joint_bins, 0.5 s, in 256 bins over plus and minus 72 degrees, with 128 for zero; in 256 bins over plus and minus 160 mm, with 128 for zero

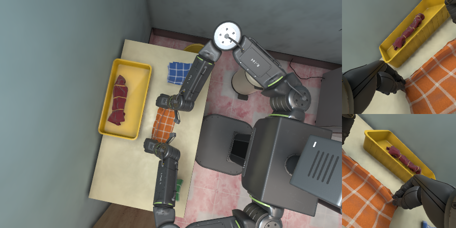R joints 99 33 -124 113 46 -59 99, 511 -106 42, -5 0 -100, 100 1 -5, 0, tips 12 33 105, 18 41 105, 4 42 106, -11 38 102, -23 40 92. L joints 101 28 -126 111 48 -59 103, 512 83 43, -5 0 -100, -100 -1 5, 0, tips 13 -37 105, 19 -44 106, 6 -42 105, -10 -38 102, -23 -40 92. Torso joints 665. Base. Camera 443 -5 995, 2 -7 -100, -96 -27 0

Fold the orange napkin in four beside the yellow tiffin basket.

134 132 130 142 127 119 132 0 128 128 128 128 128 128 128 128 128 128 128 128 128 128 128 135 131 129 142 127 121 134 0 128 128 128 128 128 128 128 128 128 128 128 128 128 128 128 128 128 128 128
